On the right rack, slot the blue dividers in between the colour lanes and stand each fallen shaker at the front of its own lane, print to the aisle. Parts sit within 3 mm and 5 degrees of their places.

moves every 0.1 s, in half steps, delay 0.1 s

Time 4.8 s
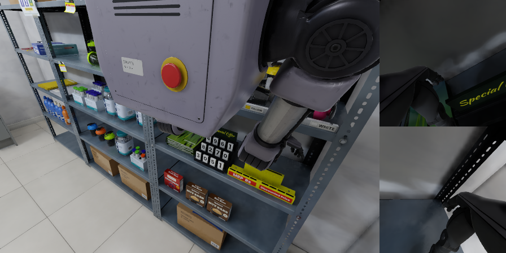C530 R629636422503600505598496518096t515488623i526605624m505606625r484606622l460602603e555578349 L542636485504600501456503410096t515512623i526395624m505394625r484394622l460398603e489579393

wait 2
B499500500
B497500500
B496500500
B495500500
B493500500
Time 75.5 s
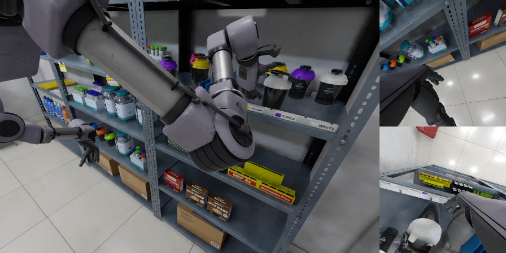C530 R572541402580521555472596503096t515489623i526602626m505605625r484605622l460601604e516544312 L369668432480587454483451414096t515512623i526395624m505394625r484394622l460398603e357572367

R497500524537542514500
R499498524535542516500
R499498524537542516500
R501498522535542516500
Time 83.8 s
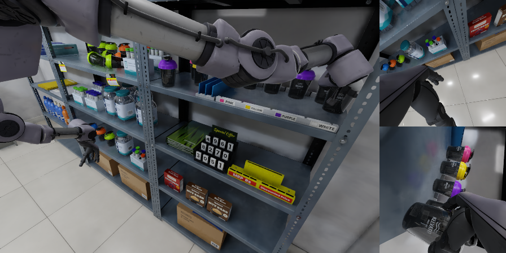C530 R642546400587544522475500597075t515501625i525591626m505592625r485599622l463587609e531514340 L369668432480587454483451414096t515512623i526395624m505394625r484394622l460398603e357572367

Rt501523499i499489500r500496501
R500502500t500519500i499491500m500494500
R500506500t500518500m500495500r500497500
R502512500500500498500t500516500i500492500
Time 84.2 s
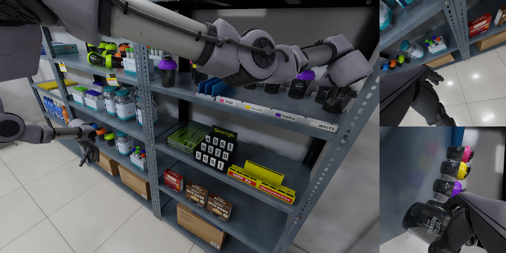C530 R642546400587544522475500597075t515501625i525591625m505592625r485599622l463587609e531514340 L369668432480587454483451414096t515512623i526395624m505394625r484394622l460398603e357572367

R502516500t500514500i500493500
R502516500t500513500m500496500
R502512500t500512501i500494501
R500506500t500510501i500496501m500497500
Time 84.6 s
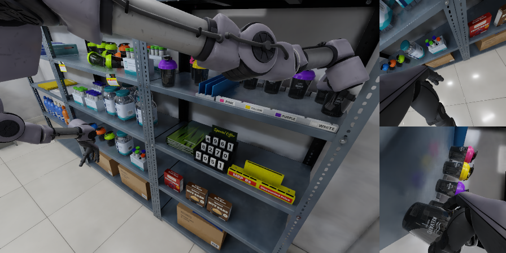C530 R642549400587543522475500597076t515501624i525591625m505592625r485599621l463587609e532512342 L369668432480587454483451414096t515512623i526395624m505394625r484394622l460398603e357572367

Rt500508501i500497501m500498500
Rt500510500i500496500m500497500
Rt501516500i500493500m500496500
Rt501521500i499490500m500494500r500496501
Rt501510501i500495501m500497500r500498500
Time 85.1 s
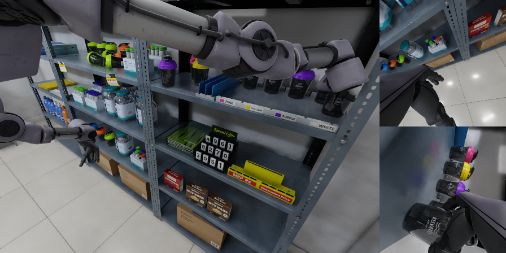C530 R642550400587543522475500597076t515500624i525591626m505592625r485599621l463587609e532511343 L369668432480587454483451414096t515512623i526395624m505394625r484394622l460398603e357572367

Rt500499500i500500501m500501500r500499500
Ri500501500r500501500l500501500
Rt500499500i500501500m500501500
Rt500499500i500501500m500501500r500501500l500502500
Rt500499500i500502500m500502500r500502500
Rt500495500i500505500m500505500r500505500l499504498
Rt500492500i501508500m500509500r500506500l498508497
Rt501492499m500510500l498510496
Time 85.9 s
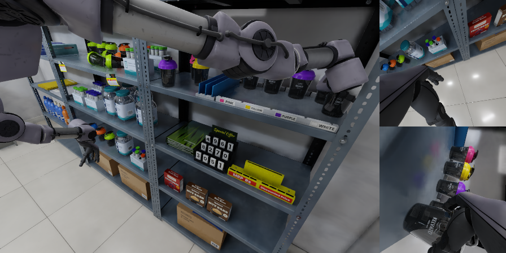C530 R642550400587543522475500597086t514495624i525596626m505597625r484603621l463590609e532511343 L369668432480587454483451414096t515512623i526395624m505394625r484394622l460398603e357572367

Ri501506499
Rl499507497
Rt500499500i500503499
hold
Rr500499500
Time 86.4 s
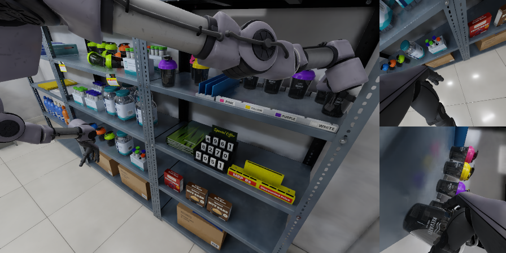C530 R642550400587543522475500597096t515489623i526604625m505605625r484606621l461600605e532511343 L369668432480587454483451414096t515512623i526395624m505394625r484394622l460398603e357572367

hold
hold
R500498496
R494492494
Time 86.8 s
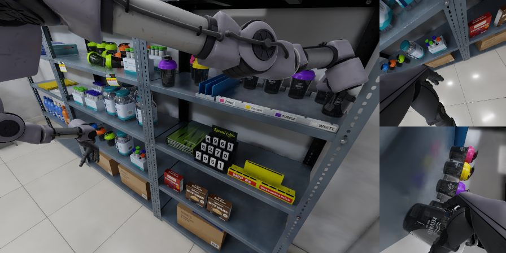C530 R642550400587543522475500597096t515489623i526605625m505605625r484605621l461600604e532511343 L369668432480587454483451414096t515512623i526395624m505394625r484394622l460398603e357572367

R480484493
R463476492
R453470491
R451466489
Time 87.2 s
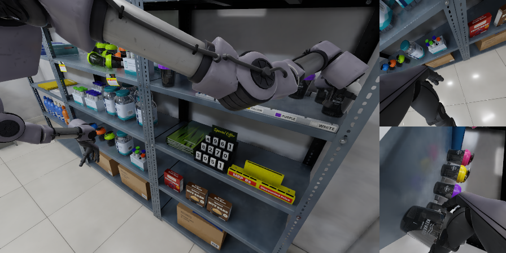C530 R637546398587543522476500597096t515489623i526605625m505605625r484605621l461600604e530523331 L369668432480587454483451414096t515512623i526395624m505394625r484394622l460398603e357572367

R459470492
R472480496
R484488497
hold
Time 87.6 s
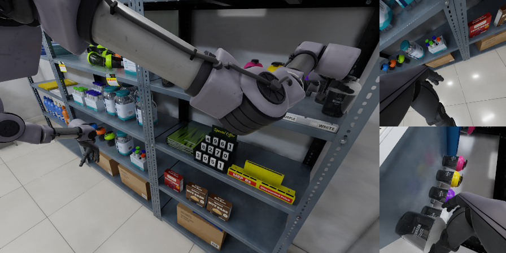C530 R629540397587543522475500597096t515489623i526605625m505605625r484605621l461600604e529527316 L369668432480587454483451414096t515512623i526395624m505394625r484394622l460398603e357572367

hold
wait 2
Rr501492501l500501500
Rt500499500i500501500r503468497l504481505
Rm500501500r505441473l510450496
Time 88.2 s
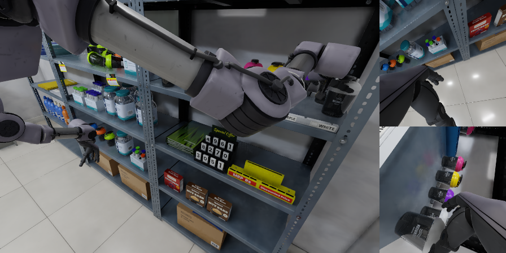C530 R629540396587543522475500597096t515489623i526605625m505605625r484604622l461600604e529527315 L369668432480587454483451414096t515512623i526395624m505394625r484394622l460398603e357572367

Rr504445448l512439470
Rl508459452
Rl502486461
Rr500499492l500500485
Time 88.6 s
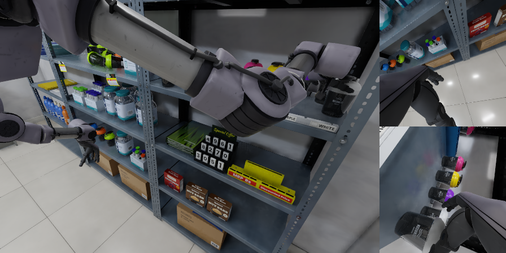C530 R629540396587543522475500597096t515488623i526605624m505606625r489540577l473537579e529527315 L369668432480587454483451414096t515512623i526395624m505394625r484394622l460398603e357572367

Rr500501495l500500495
Rr500501496l500500497
R500500502t500506501i500496501m500499500
R494500504500502504500t500509501i499493501m500495500l500501499
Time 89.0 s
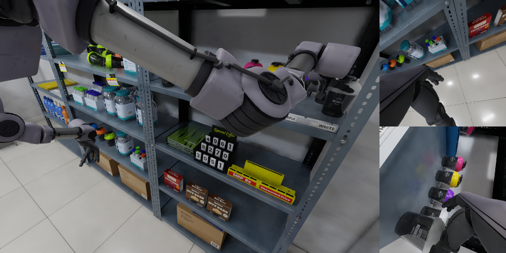C530 R629540396587543522475500597096t515488623i526605624m505606625r489540567l473537561e529527315 L369668432480587454483451414096t515512623i526395624m505394625r484394622l460398603e357572367

R486498509500502508500t500512501i499490501m500492500
R475498519501506516500t500511500i499490500m500490500
R466498530504512526500t500511500i499490500m500489500
R454498539506518534500t500511500i499490500m500489500
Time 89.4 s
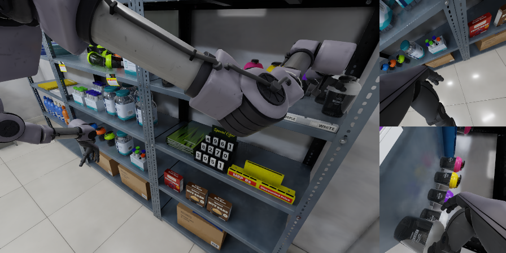C530 R626540398585549520478498597081t515500624i525594626m505598625r489540566l473538560e528528317 L369668432480587454483451414096t515512623i526395624m505394625r484394622l460398603e357572367

R448496541508526538500t500511500i499489500m500489500
R444496543512532537500t500511500i499489500m500489500
R445496545514534537500t500511500i499489500m500489500
R445496545516536537500t500510500i499490500m500489500
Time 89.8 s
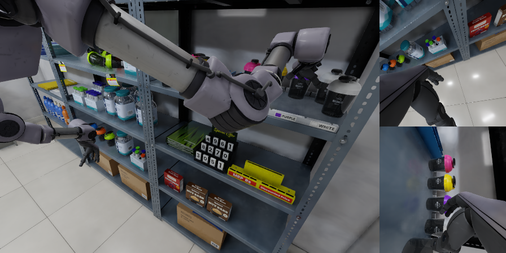C530 R614540407572569510498488599054t515513624i524581626m505585625r489540566l473538560e525532326 L369668432480587454483451414096t515512623i526395624m505394625r484394622l460398603e357572367

R446496543518540535500t500509500i499489500m500489500
R444498541518544533500t500509500i499489500m500489500
R444498541520544531500t500509500i499494500m500489500
R446498539522544529500t500508500i499494500m500495500
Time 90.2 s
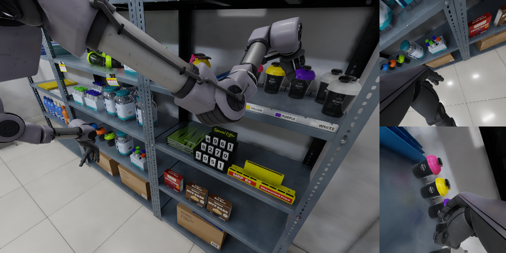C530 R601540416552585501532479593029t515525624i522568626m505571625r489540566l473538560e519537339 L369668432480587454483451414096t515512623i526395624m505394625r484394622l460398603e357572367

R448498537522546529500t500503500i500496500m500495500
R446496537522548527500i500498500m500498500
R448498535521548525500t500506498i500495498m500495498r500500499l500500499
R448500533521548523500t499500500i500499500m500499500r500500499
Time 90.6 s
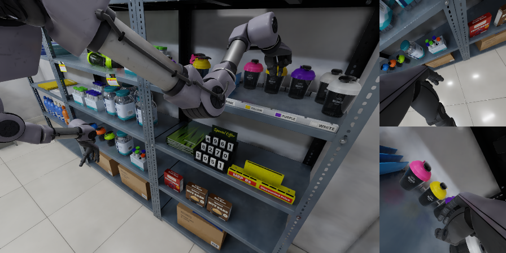C530 R589540424533594502566475571017t515531624i522562626m505563626r489540566l473538560e511540352 L369668432480587454483451414096t515512623i526395624m505394625r484394622l460398603e357572367

R446498533521550521500t500502499i500498499m500498499
R446498533523550519500t501508498i500495499m500496499r500500498l500500498
R446500533523550517500t502517495i499491497m500492497r500500497l500500497
R446500531521550515500r500500497
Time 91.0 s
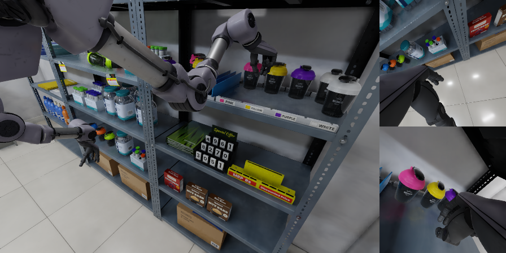C530 R576539432520598509590478537010t515535623i522559625m505560624r489540565l473538559e501540364 L369668433480587454483451414096t515512623i526395624m505394625r484394622l460398603e357572367

R444500531523550513500t499493502i500505501m500503501r500500502l500500502
R442500533525552511500t499488504m500506503
R440500534523554511500
R438500534523552509500
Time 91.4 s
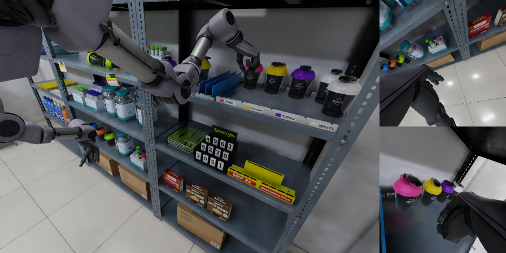C530 R564539439516597520599485496006t515538623i521558624m505559624r489540565l473538558e490540375 L369668432480587454483451414096t515512623i526395624m505394625r484394622l460398603e357572367

R438502534523552509500i500501501
R440506534519548509500
R448510531514542507500
R463518524510530505500
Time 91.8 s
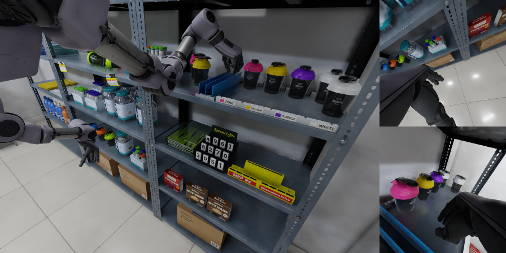C530 R550540447519594529590495457013t515533625i522561626m505561625r489540566l473538559e479535384 L369668432480587454483451414096t515512623i526395624m505394625r484394622l460398603e357572367

R481526519506518504500
R497528512
R502524508
R502518502
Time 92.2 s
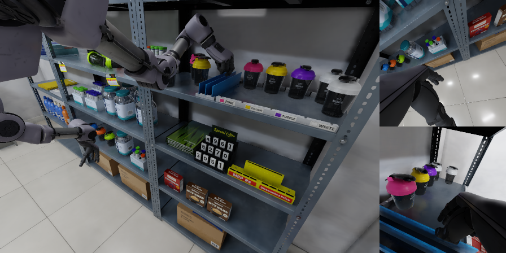C530 R545544452521593531582500443013t515533625i522561626m505561625r489540566l473538559e476533387 L369668433480587454483451414096t515512623i526395624m505394625r484394622l460398603e357572367

R502508502500500500500
hold
R502500500
R500502500
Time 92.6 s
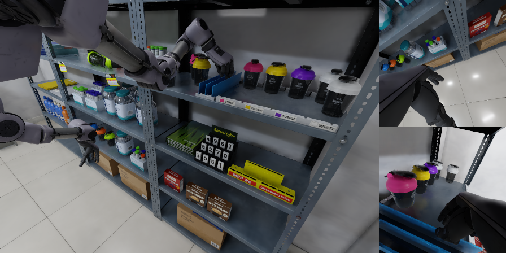C530 R546547452521593531582500443013t515533625i522561626m505561625r489540566l473538559e476533387 L369668432480587454483451414096t515512623i526395624m505394625r484394622l460398603e357572367

hold
hold
hold
R502506500
R502512502
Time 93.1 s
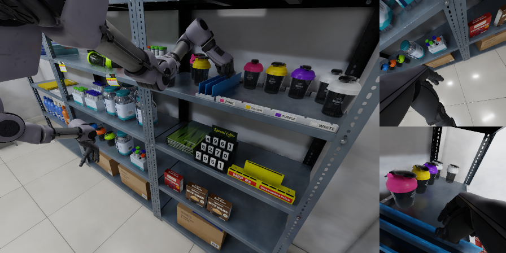C530 R546547452521593531582500443013t515533625i522561626m505561625r489540566l473538559e476533387 L369668432480587454483451414096t515512623i526395624m505394625r484394622l460398603e357572367

R504522502
R506528504
R506532506
R504530506
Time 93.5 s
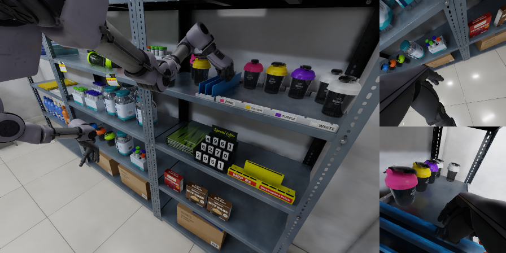C530 R547552453521593531582500443013t515533625i522561626m505561625r489540566l473538559e476534386 L369668432480587454483451414096t515512623i526395624m505394625r484394622l460398603e357572367

R504522504
R504514502
R502506502
hold
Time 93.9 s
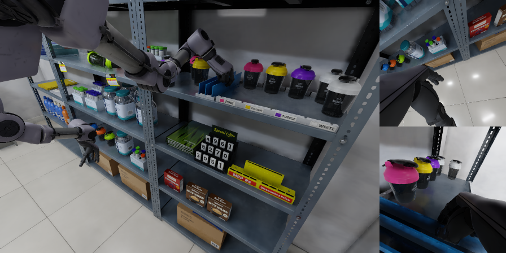C530 R548557454521593531582500443013t515533625i522561626m505561625r489540566l473538559e476535386 L369668432480587454483451414096t515512623i526395624m505394625r484394622l460398603e357572367

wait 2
Rt500505500i500495500m500496500
Rt500507500i499494500m500495500
Ri499493500m500495500
Rt500506500i499493500m500495500
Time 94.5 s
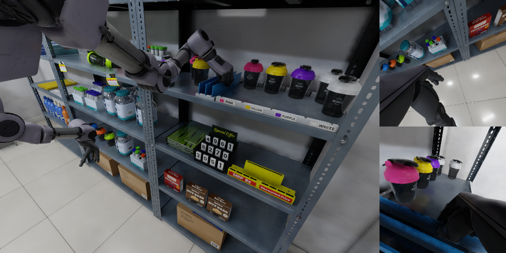C530 R548557454521593531582500443007t515536625i521558626m505558626r489540566l473538559e476535386 L369668432480587454483451414096t515512623i526395624m505394625r484394622l460398603e357572367

R500498500i500496500m500495500
R500496500t501508498i500494498m500497499
R500488500502500498500t503522491i499489495m500492495r500500498l500500498
R500478500504500496500t505534483i499483492m500487492r500500497
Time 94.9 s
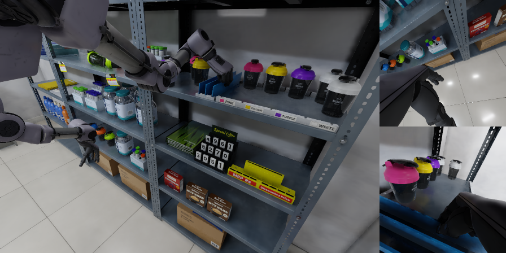C530 R548556454521593531582500443001t515538626i521554627m505554626r489540566l473538559e476535386 L369668432480587454483451414096t515512623i526395624m505394625r484394622l460398603e357572367

R498470498506500496500t505536480i498480490m500485490l500500497
R500464498t505535481i498479490m500484491r500500497
R504464494502496500500r500500497l500500498
R509468485502488502500l500500498
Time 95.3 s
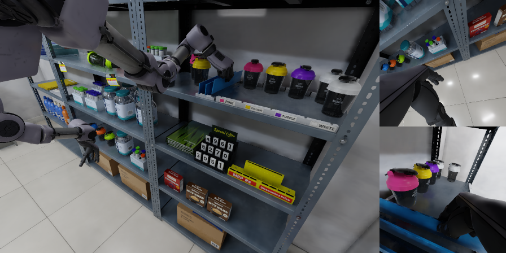C530 R547550454523591534582500443000t514541624i521554626m505554625r489540563l473538556e476535386 L369668432480587454483451414096t515512623i526395624m505394625r484394622l460398603e357572367

R518476467504482504500r500500497l500500498
R525478448506476504500
R530480428506468500500r500501497l500501498
R537486410504462496500
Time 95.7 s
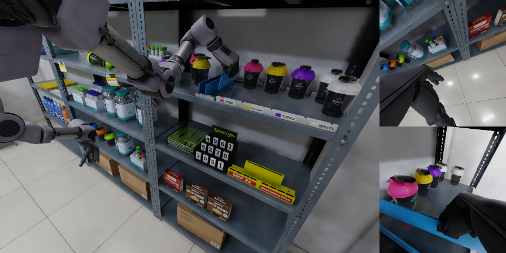C530 R550545449518591538588503452000t514541624i521554626m505554625r489540559l473538554e480540380 L369668433480587454483451414096t515512623i526395624m505394625r484394622l460398603e357572367

R542490397496460492500
R544492393487460489500i498479490r500501499l500501498
R546496395483468487500
R550500397483484489500
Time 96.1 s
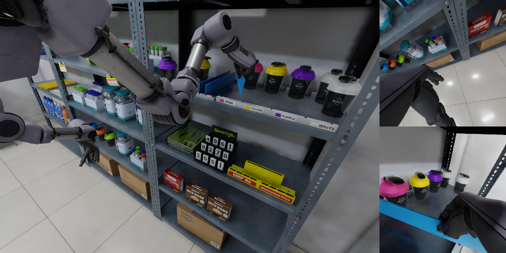C530 R559542425510591540598497483000t514541624i521554626m505554625r488541557l473539552e494551358 L369668433480587454483451414096t515512623i526395624m505394625r484394622l460398603e357572367

R558500402488500493500r500501499l500501499
R566502404490518495500
R571502408496530496500
R571504416502538498500
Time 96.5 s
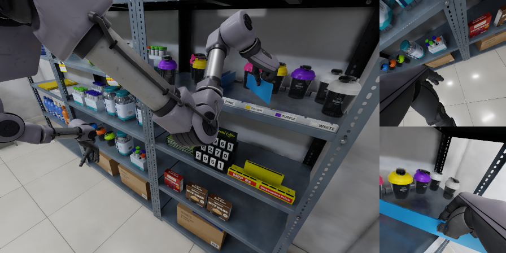C530 R572542403515594530598489486000t514541624i521554626m505554625r488543556l472540551e509550335 L369668432480587454483451414096t515512623i526395624m505394625r484394622l460398603e357572367

R576504421506542498500
R578508429508544496500
R582512435510540495500
R575518453512528499500
